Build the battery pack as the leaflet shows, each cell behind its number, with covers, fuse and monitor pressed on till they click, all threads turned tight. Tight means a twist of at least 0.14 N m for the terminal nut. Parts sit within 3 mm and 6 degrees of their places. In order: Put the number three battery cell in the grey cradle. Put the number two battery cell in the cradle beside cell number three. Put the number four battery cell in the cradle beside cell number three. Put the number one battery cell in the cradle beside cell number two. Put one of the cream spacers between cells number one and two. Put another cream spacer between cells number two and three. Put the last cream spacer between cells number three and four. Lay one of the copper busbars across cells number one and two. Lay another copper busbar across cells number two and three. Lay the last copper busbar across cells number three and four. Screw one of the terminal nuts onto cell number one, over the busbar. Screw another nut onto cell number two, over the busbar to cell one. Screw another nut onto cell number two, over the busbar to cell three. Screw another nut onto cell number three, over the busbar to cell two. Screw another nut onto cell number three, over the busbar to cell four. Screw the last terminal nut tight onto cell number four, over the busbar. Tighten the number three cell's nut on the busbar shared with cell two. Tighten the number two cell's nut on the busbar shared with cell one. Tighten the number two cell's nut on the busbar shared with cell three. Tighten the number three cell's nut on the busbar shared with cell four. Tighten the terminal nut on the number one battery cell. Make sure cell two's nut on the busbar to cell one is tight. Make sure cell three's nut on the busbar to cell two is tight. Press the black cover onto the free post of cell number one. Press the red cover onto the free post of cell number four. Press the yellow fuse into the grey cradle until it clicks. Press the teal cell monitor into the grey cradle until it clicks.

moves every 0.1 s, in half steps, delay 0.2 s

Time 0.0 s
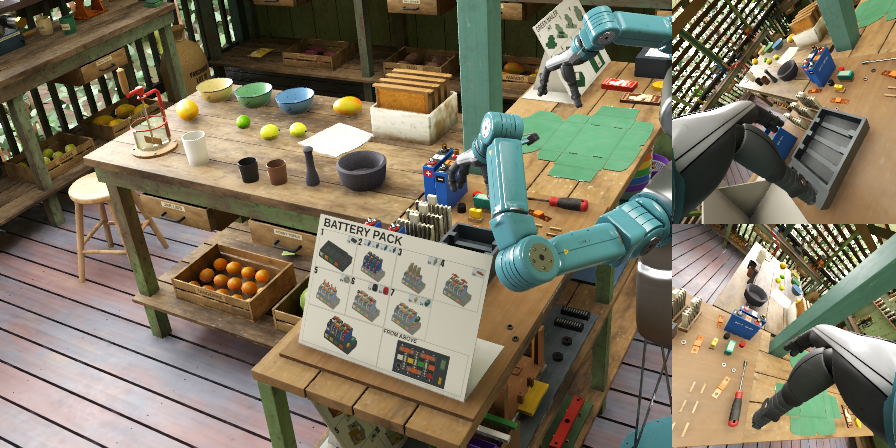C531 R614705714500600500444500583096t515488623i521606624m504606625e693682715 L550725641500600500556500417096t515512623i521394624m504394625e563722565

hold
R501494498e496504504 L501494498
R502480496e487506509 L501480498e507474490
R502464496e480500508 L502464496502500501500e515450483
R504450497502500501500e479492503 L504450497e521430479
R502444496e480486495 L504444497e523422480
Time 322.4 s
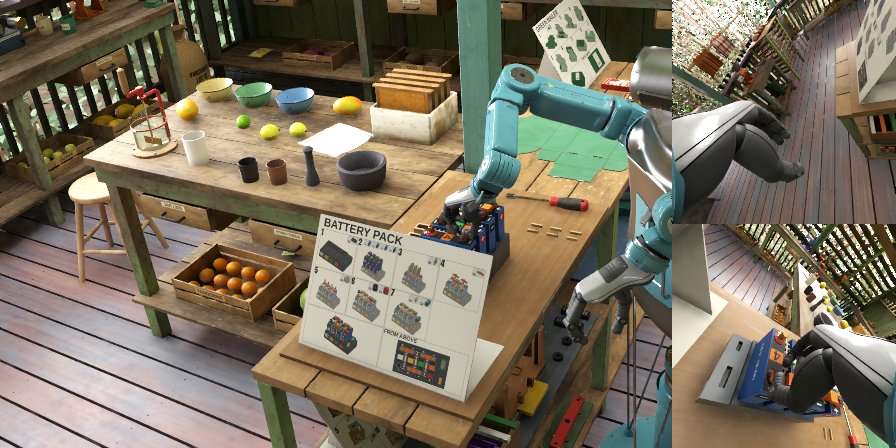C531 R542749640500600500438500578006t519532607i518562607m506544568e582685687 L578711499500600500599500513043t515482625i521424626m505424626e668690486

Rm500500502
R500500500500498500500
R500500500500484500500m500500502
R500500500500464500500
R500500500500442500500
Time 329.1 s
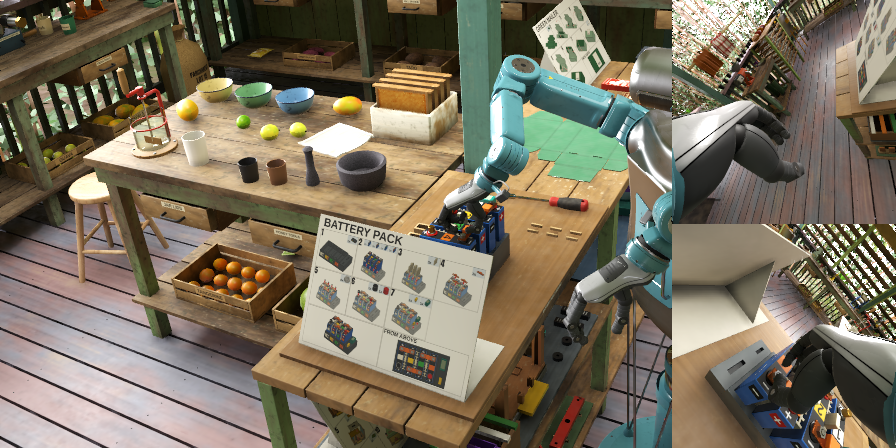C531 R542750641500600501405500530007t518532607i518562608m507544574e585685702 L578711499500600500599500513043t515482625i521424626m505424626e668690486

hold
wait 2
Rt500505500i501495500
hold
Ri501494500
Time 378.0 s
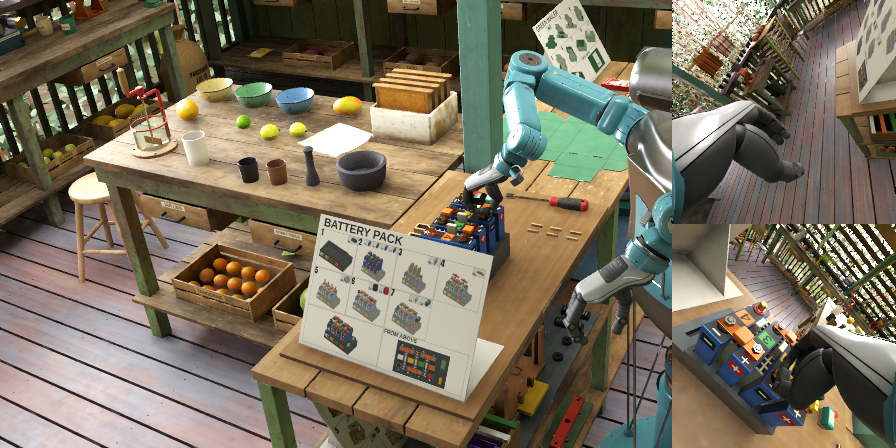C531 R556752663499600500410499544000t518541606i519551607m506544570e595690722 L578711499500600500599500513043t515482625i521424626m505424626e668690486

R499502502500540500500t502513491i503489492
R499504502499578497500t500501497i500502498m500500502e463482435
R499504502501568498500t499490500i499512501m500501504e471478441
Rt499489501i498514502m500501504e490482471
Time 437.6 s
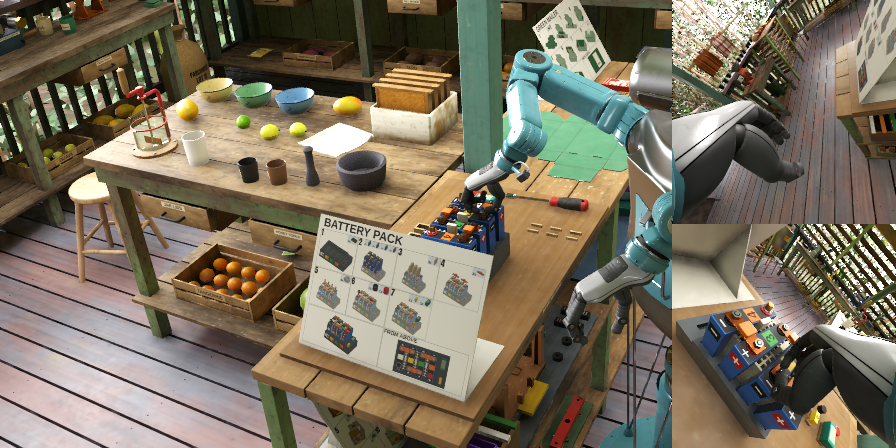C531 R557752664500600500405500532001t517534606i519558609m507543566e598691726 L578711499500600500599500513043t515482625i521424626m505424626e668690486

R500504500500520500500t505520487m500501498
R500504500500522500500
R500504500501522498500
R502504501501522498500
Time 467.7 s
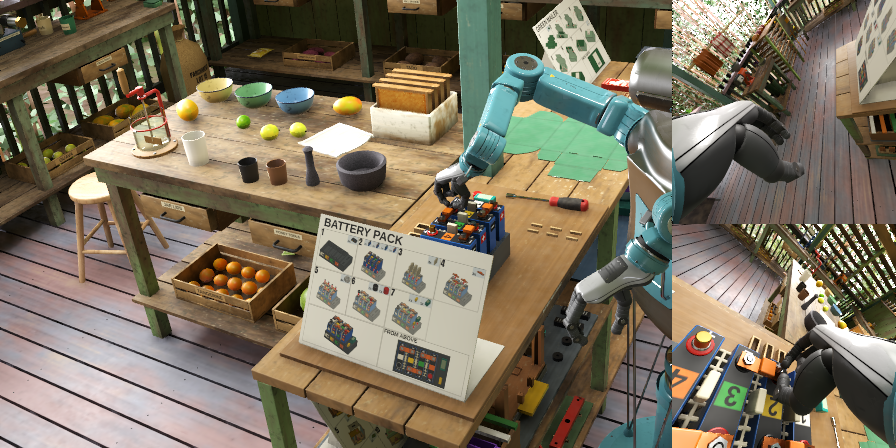C531 R540752675500600500436500577002t513534606i518558609m507545563e592690718 L578711499500600500599500513043t515482625i521424626m505424626e668690486

Rt506513493i503486491
R502502501t502503499i501496499
Rt500499500i500501500
Rt500498500i500502500
R502498501t500497500i500503500
R502490501t500497500i500503500
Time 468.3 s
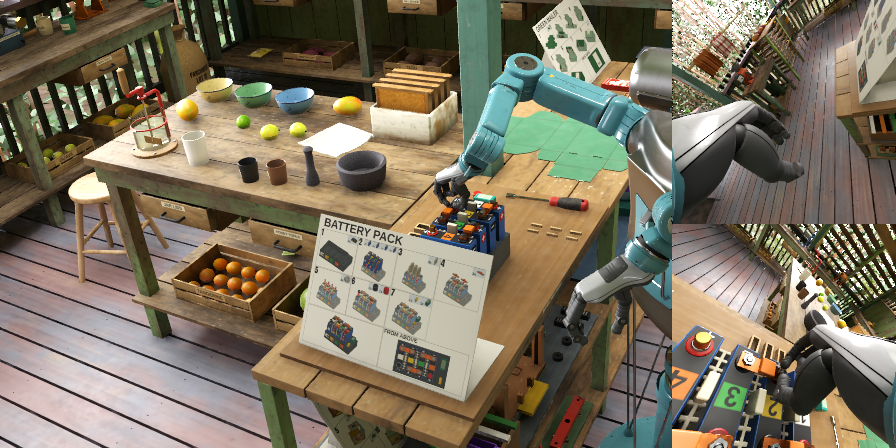C531 R540752675500600500437500578003t514534606i519558609m507545563e591690717 L578711499500600500599500513043t515482625i521424626m505424626e668690486

R500484500t501499500i499503499m500499505
R500484500t503500500m500498507
R500488500m500498508
Rt502500500m500500506
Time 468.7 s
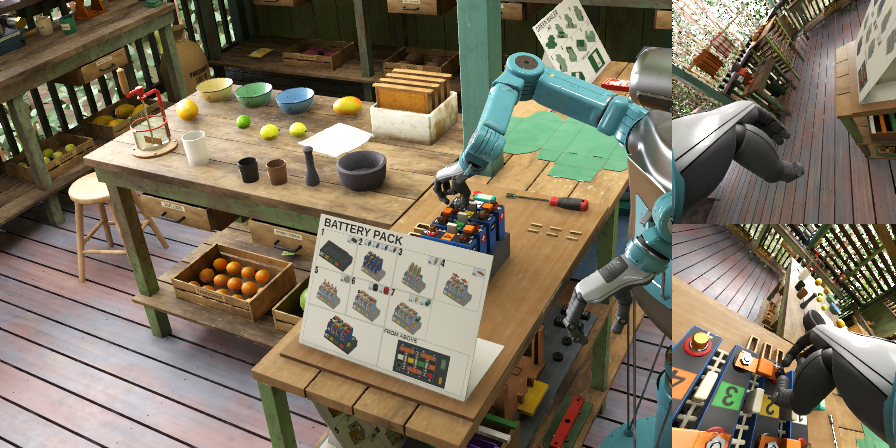C531 R541751675500600501437500578007t514531606i518562609m507545564e592690718 L578711499500600500599500513043t515482625i521424626m505424626e668690486

Rt501500500m500501504
Rt501500500
hold
R499490497m499500501
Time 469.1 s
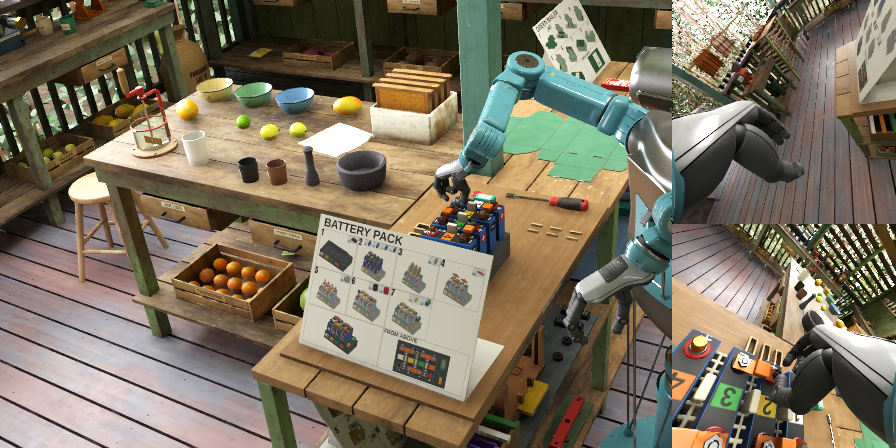C531 R541749675500600500437500578007t517531606i518563608m507543573e592689718 L578711499500600500599500513043t515482625i521424626m505424626e668690486

R502472492500498500500
R512462470499488502500m500500501
R525464441500476500500
R534478418500466500500
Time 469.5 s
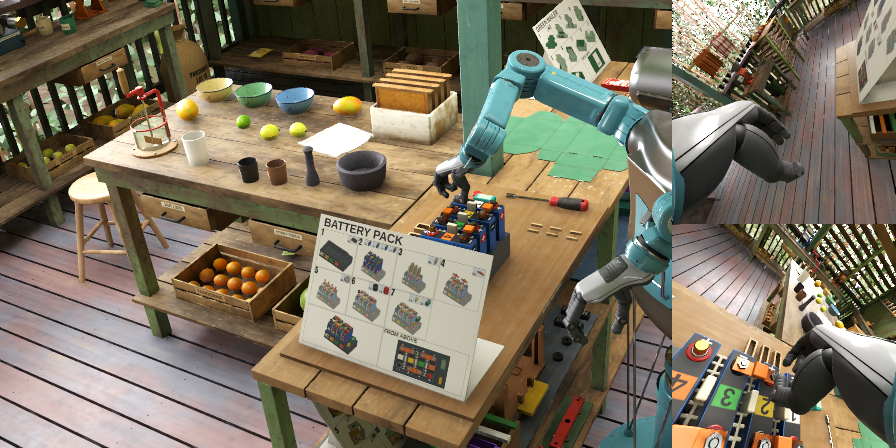C531 R541745674500600500436500577007t517531606i518563608m506544574e592688717 L578711499500600500599500513043t515482625i521424626m505424626e668690486

R538496410500464500500e486482464
R533516425500470500500
R521528453500482500500
R509530478498490499500
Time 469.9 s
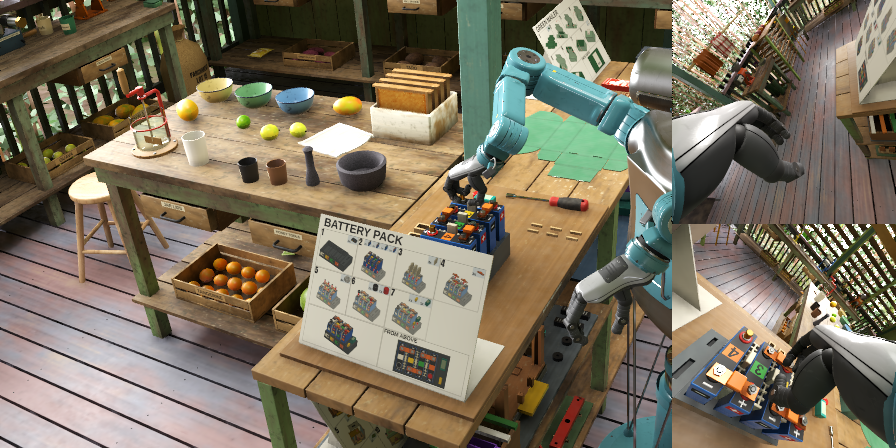C531 R548742657499600501420499561007t517531606i518563608m507544574e591685712 L578711499500600500599500513043t515482625i521424626m505424626e668690486

hold
hold
R500500500
hold
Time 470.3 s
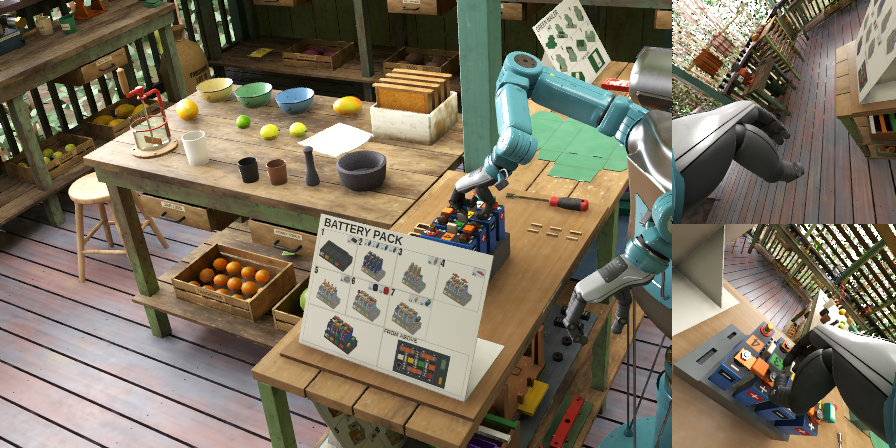C531 R550747653500600500417500555007t517531606i518563608m507544574e588686709 L578711499500600500599500513043t515482625i521424626m505424626e668690486

R500502500500498500500
R500502500500488500500
R500504500500474500500
R498508499500460500500
R499512497500452500500
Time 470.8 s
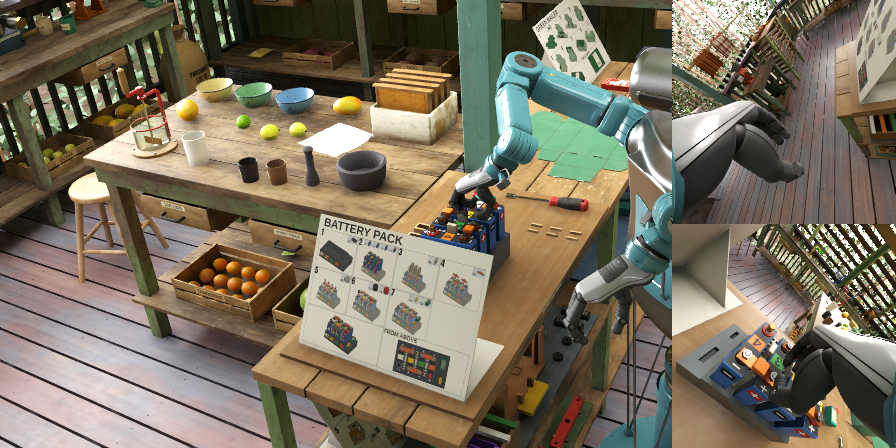C531 R550747653500600500414500550007t517531606i518563608m507544574e589686710 L578711499500600500599500513043t515482625i521424626m505424626e668690486

R501512498500458500500
R500512500500468500500e514510527
R500516500500482500500e507508517
R500520500500492500500e502504505
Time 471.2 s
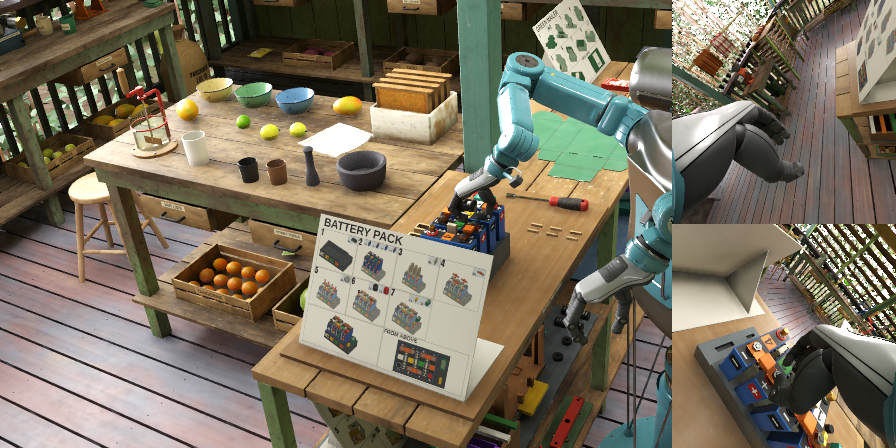C531 R550749652500600500403500523007t517531606i518563608m507544574e591689717 L578711499500600500599500513043t515482625i521424626m505424626e668690486

R500516500e499504502
hold
hold
hold
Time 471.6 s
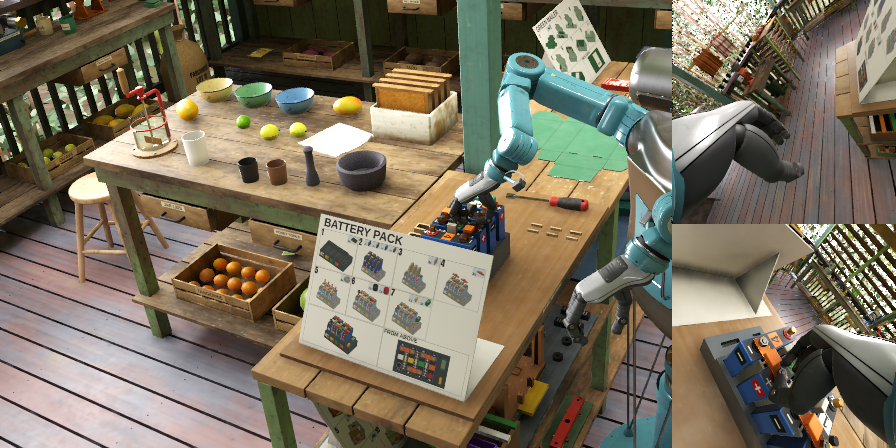C531 R550752652500600500401500516007t517531606i518563608m507544574e592690718 L578711499500600500599500513043t515482625i521424626m505424626e668690486

Rt501505500i501495500
hold
Rt500504500i501495500
Rt500498500i500495500
Rt500501498i500496498
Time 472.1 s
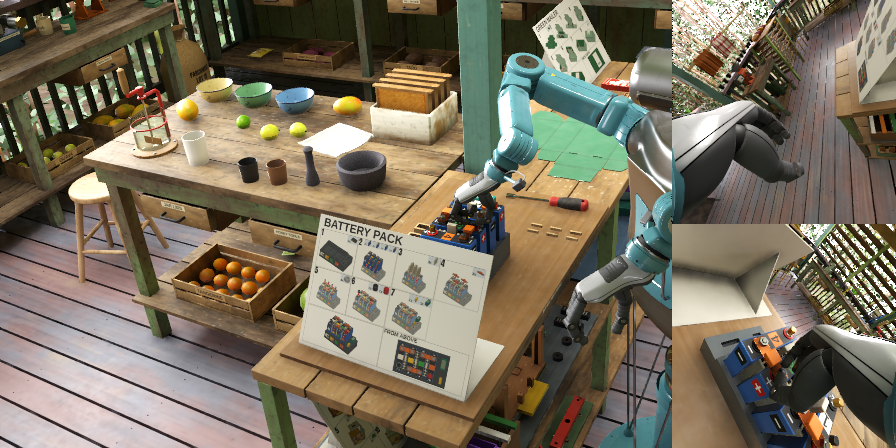C531 R550752652500600500401500517003t518534607i518559608m507544574e592690718 L578711499500600500599500513043t515482625i521424626m505424626e668690486

Rt501510494i502490493m500500497
Rt502518490i503485489
Rt503520488i504483487m500500497
R500500500500510500500t503521488i504481487m500500497
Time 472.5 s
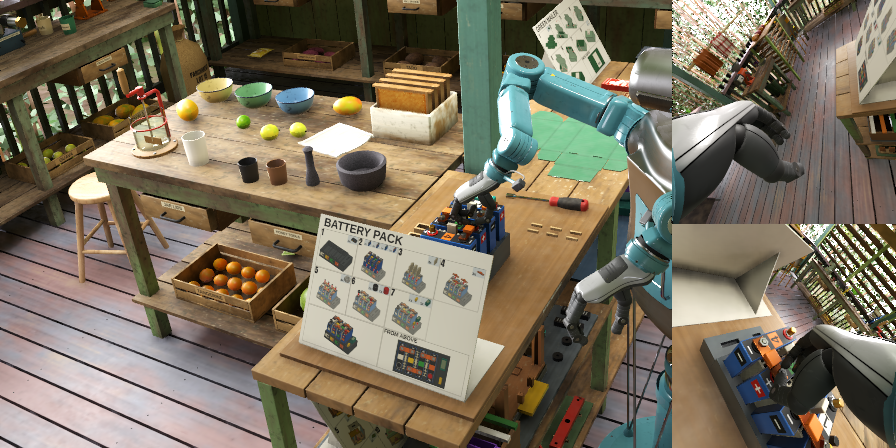C531 R549752652500600500401500517003t518533606i518558608m507544573e592690718 L578711499500600500599500513043t515482625i521424626m505424626e668690486

R500502500500530500500m500500497
R500502500500544500500m500500497
R500502500500548500500m500500497
R502502501500550500500
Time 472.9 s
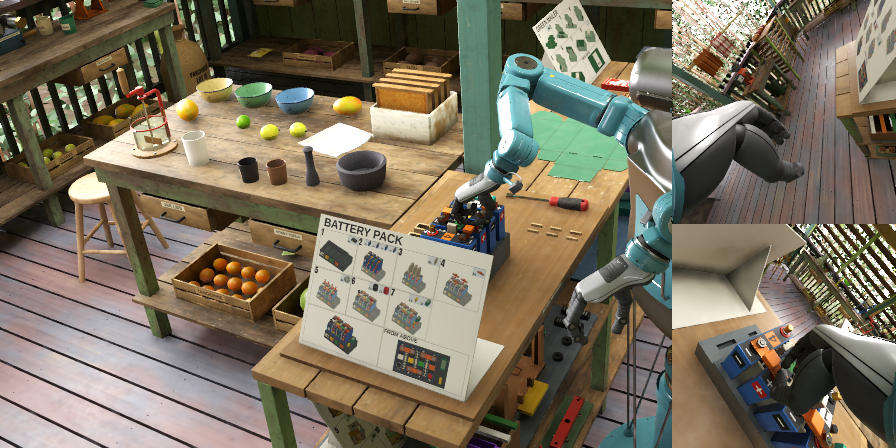C531 R550752652500600500404500529002t517534606i518558608m507544569e591690716 L578711499500600500599500513043t515482625i521424626m505424626e668690486

R502502501500550500500m500500497e481492457
R502502501500544500500
R501502503500534500500m500500497
R503502504500524500500
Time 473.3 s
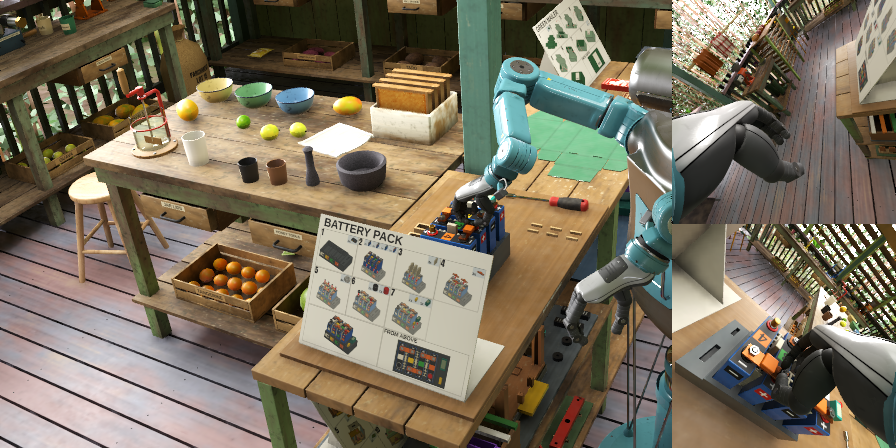C531 R549752652500600500420500560002t515534607i518558609m507544566e587689708 L578711499500600500599500513043t515482625i521424626m505424626e668690486

R503502504500522500500
R504502502501522498500
R504502502501520498500e497490483
R504502502500516500500
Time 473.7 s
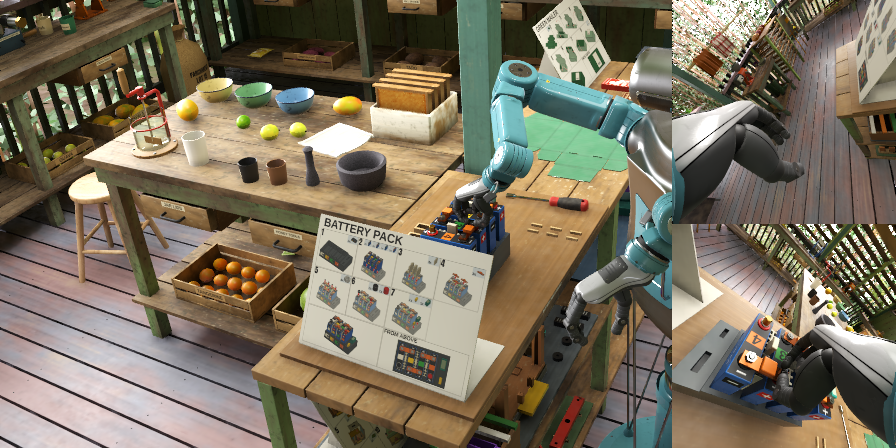C531 R549752652500600500432500573002t514534607i518558609m507544563e585689703 L578711499500600500599500513043t515482625i521424626m505424626e668690486

hold
hold
hold
hold
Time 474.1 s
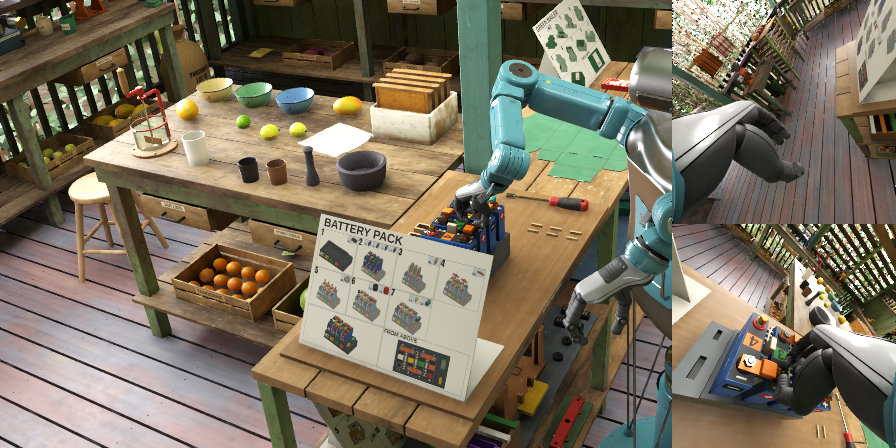C531 R549752652499600500438500579002t513534607i518558609m507544563e584687700 L578711499500600500599500513043t515482625i521424626m505424626e668690486

Rt505511494i502489494
R504502502t500499500i500499500
Ri500501500
R504500502t500498500i500502500
R502496501t500497501i500503500
R500490500t500497500i500503500
R500486500t501499500i499503500m500499503
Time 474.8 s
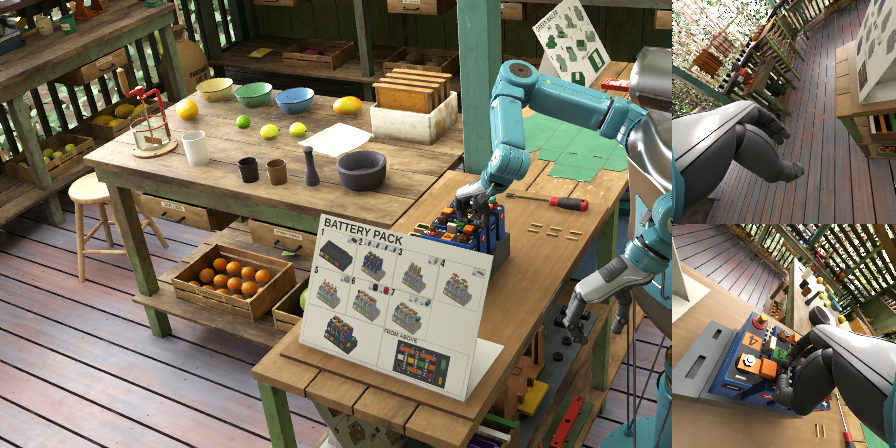C531 R550752652500600500439500579004t513533607i518559609m507544563e584687700 L578711499500600500599500513043t515482625i521424626m505424626e668690486

R500484500t503500499m500500506
R500488500i500501499m500501507
Rt503501500i500500499m500500506
Rm500500505
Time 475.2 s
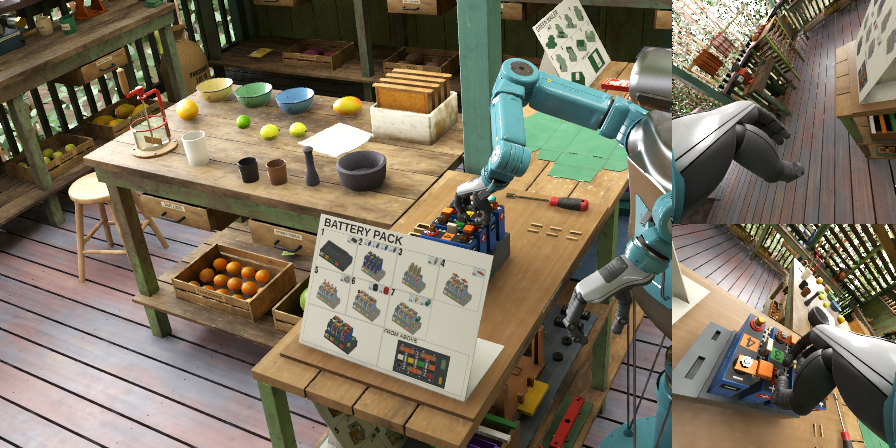C531 R550750652500600500438500579008t514531607i518563609m507543566e585686701 L578711499500600500599500513043t515482625i521424626m505424626e668690486

hold
hold
R500500500500484500500
R499500502500464500500e514492527
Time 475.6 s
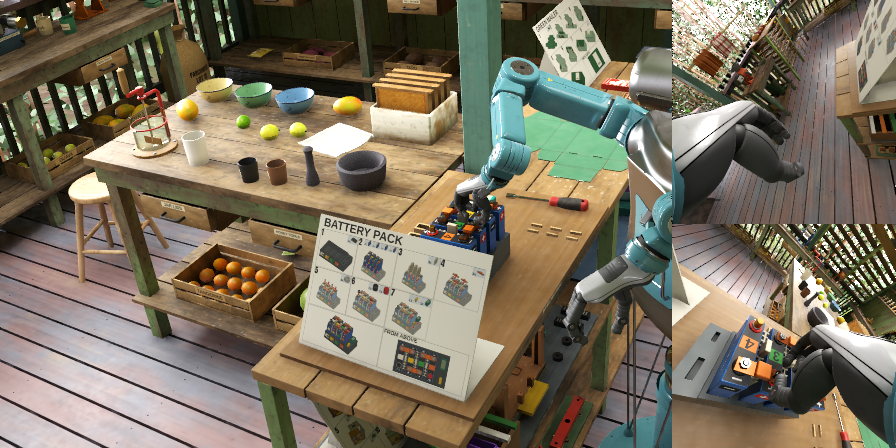C531 R550749652500600500438500579007t517531607i518563608m507544573e585686701 L578711499500600500599500513043t515482625i521424626m505424626e668690486

R499500502500444500500m499500501
R501500503500432500500
R501500503500434500500
R499502502500446500500
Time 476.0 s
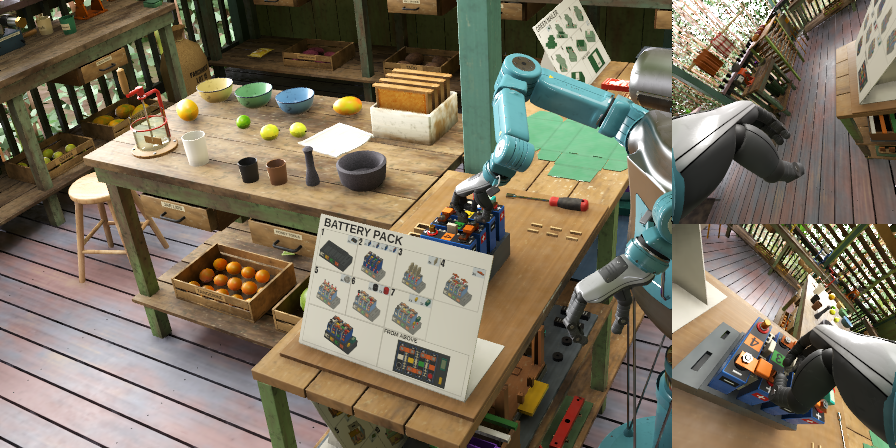C531 R549749652500600500422500563007t517532607i518563608m506544574e587685706 L578711499500600500599500513043t515482625i521424626m505424626e668690486

R500510500500468500500
R500520500500486500500
R500516500
R500508500
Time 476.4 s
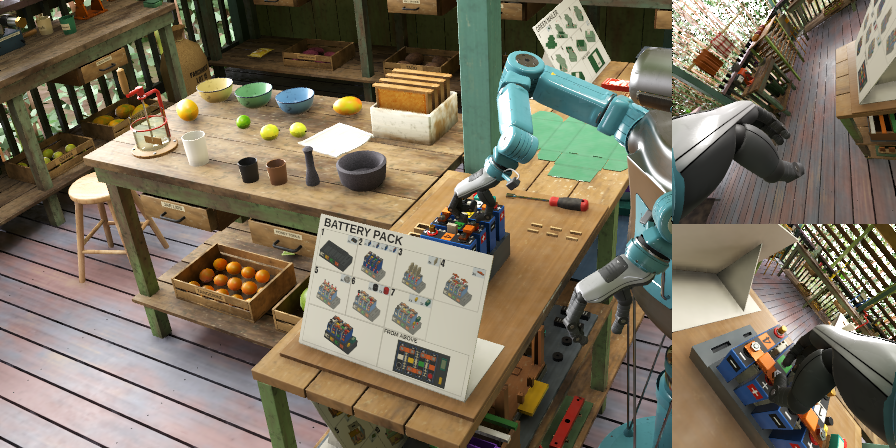C531 R550750653500600500405500530007t517532607i518563608m506544574e591688715 L578711499500600500599500513043t515482625i521424626m505424626e668690486

hold
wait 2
Rt500504500i500495500
hold
Rt500504500i500495500
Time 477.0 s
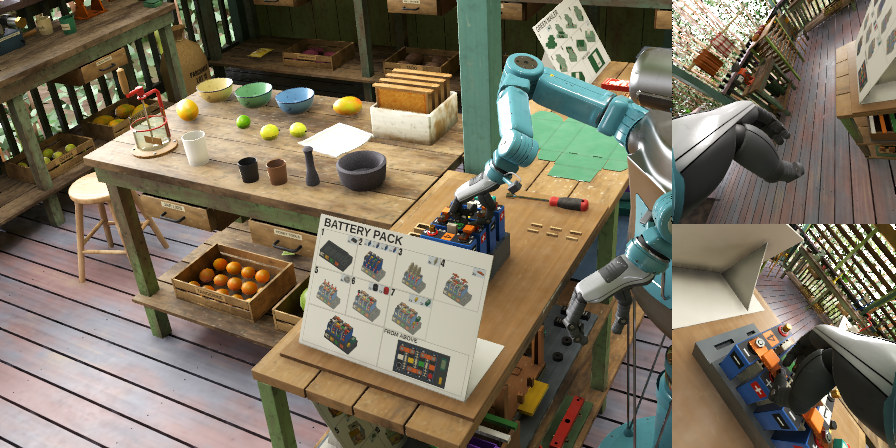C531 R550752653500600500404500528007t517532607i518563608m506544574e591689716 L578711499500600500599500513043t515482625i521424626m505424626e668690486

Rt501498500i501495500
Ri501495500
Rt501502498i501497498
Rt501511494i502491493m500500497
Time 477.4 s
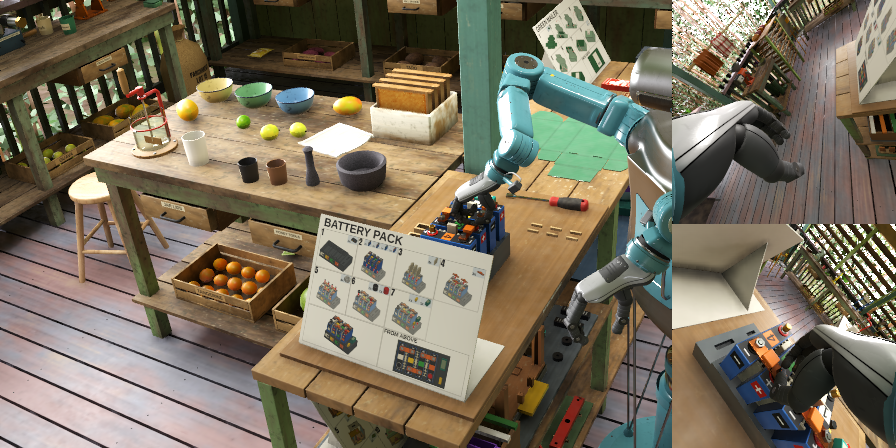C531 R550752653500600500404500528002t517534607i518558608m506544574e591689716 L578711499500600500599500513043t515482625i521424626m505424626e668690486

Rt502518490i503485489
R500500500500504500500t502519488i503482487m501500497
R500500500500512500500t502520488i504481487m501500497
R500502500500518500500m500500497
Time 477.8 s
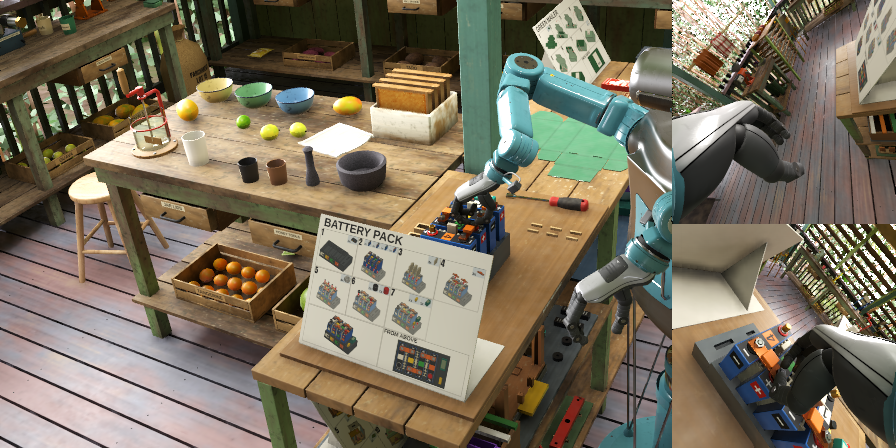C531 R550752653500600500404500528002t518534606i519557608m506544572e591689716 L578711499500600500599500513043t515482625i521424626m505424626e668690486

R500502500500520500500m500500497e492492480
R502502501500520500500m500500497
R502502501500522500500
R502502501501522498500m500500497
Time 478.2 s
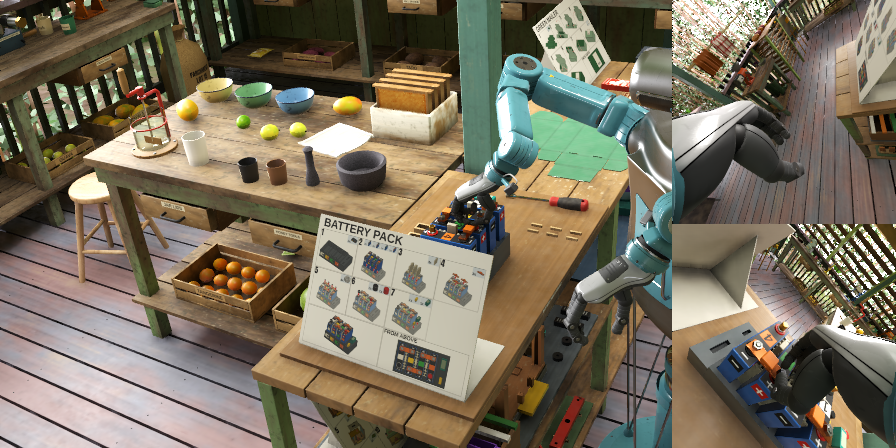C531 R549752652500600500408500538002t516534607i518557608m506544568e589689713 L578711499500600500599500513043t515482625i521424626m505424626e668690486

R502502501501522498500
R502502501500520500500
R502502501500520500500t505520487m500501498
R504502502500522500500
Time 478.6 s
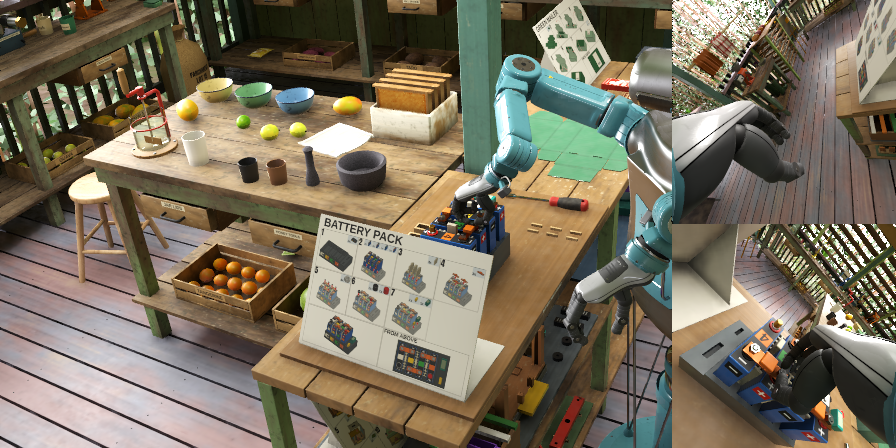C531 R549752652500600500414500551002t515534607i518558609m507544565e588688709 L578711499500600500599500513043t515482625i521424626m505424626e668690486

R504502502500522500500
R504502502502522501500
R504502502500522500500
R504502502500522500500
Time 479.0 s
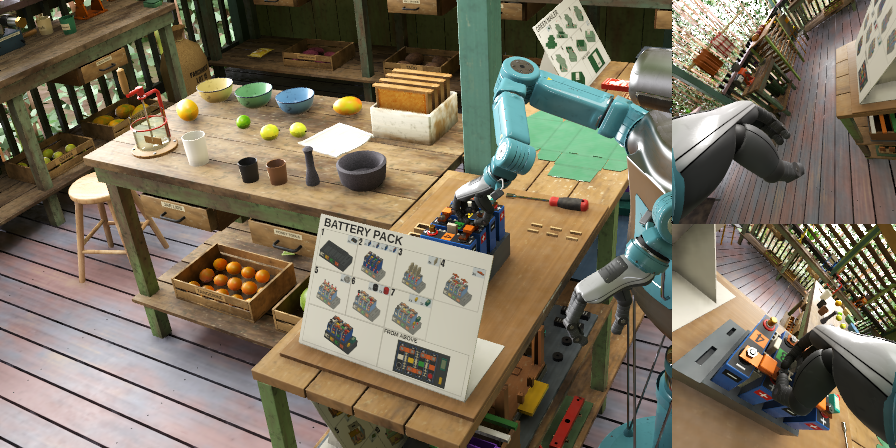C531 R549752652500600500422500563002t515534607i518558609m507545563e586688706 L578711499500600500599500513043t515482625i521424626m505424626e668690486

R504502502500522500500e494498481
R504502502501522498500
R504502502501520498500
R505502503500514500500t508521487
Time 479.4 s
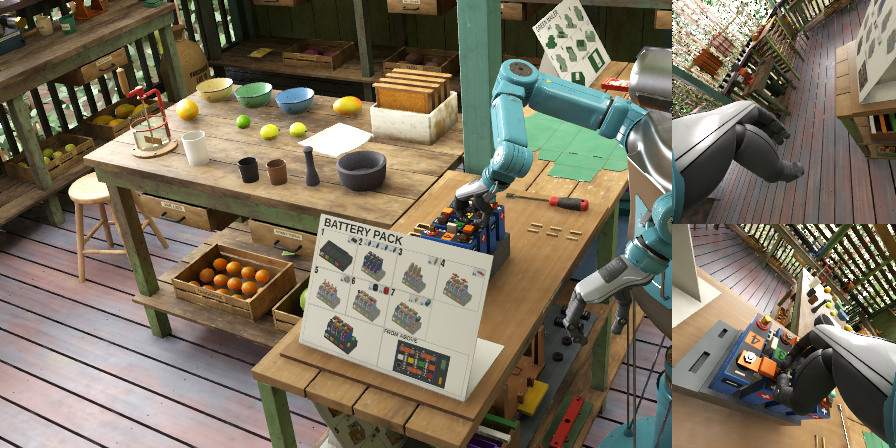C531 R549752652500600500432500574002t513534607i518558609m507545563e585688702 L578711499500600500599500513043t515482625i521424626m505424626e668690486

hold
hold
R504502502t507516490i503484490
Rt503506497i501494497
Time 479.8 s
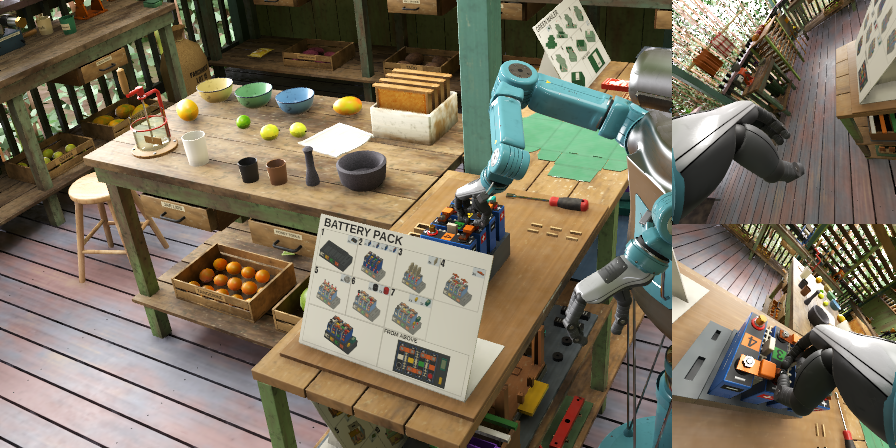C531 R549752652500600500439500580002t513534607i518558609m507545563e584688700 L578711499500600500599500513043t515482625i521424626m505424626e668690486

Rt500499500i499500500
R502500501t499498500i499502500
R502496501t499498500i499502500e504486493
R500492500t500497500i500503500e505482494
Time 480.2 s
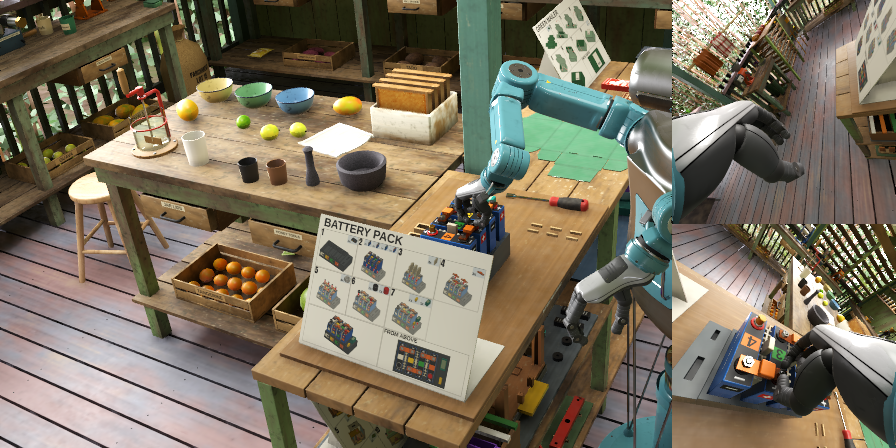C531 R549752652500600500440500580003t513533607i518558609m507545563e584688700 L578711499500600500599500513043t515482625i521424626m505424626e668690486

R500486500t502498500i499504499m500499504e507480495
R500484500t504499500i500503499m500500506e508480497
R500488500m500500506
R500494500t503501500m500500506
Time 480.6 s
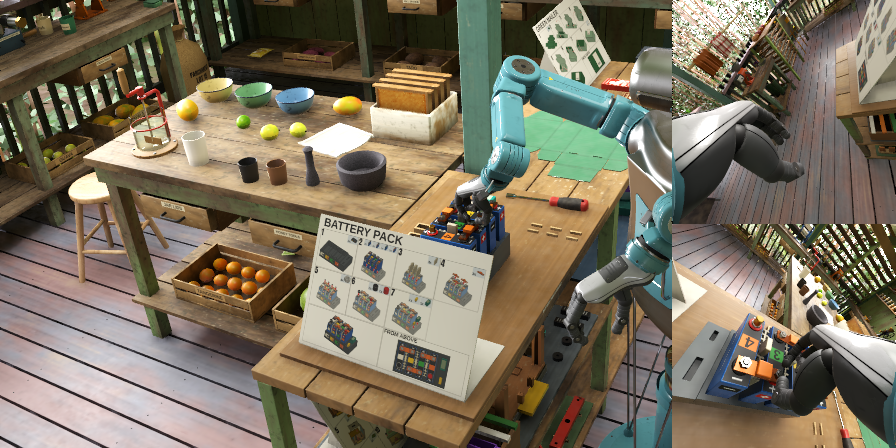C531 R550750653500600500440500580008t514531607i518562608m507544565e585685700 L578711499500600500599500513043t515482625i521424626m505424626e668690486

Rm500499505
hold
Rm500500502
R500498500
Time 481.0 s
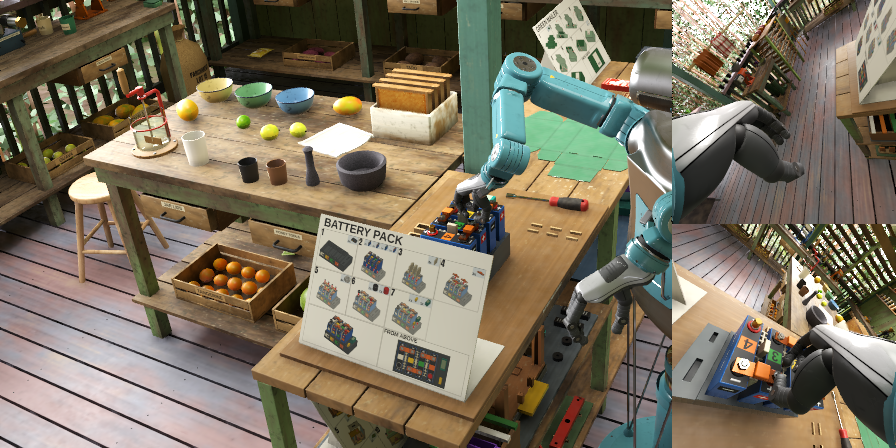C531 R550749652500600500440500580007t517531607i518563608m507543573e586683699 L578711499500600500599500513043t515482625i521424626m505424626e668690486

R500492500
R500492500
R500494500
hold
hold
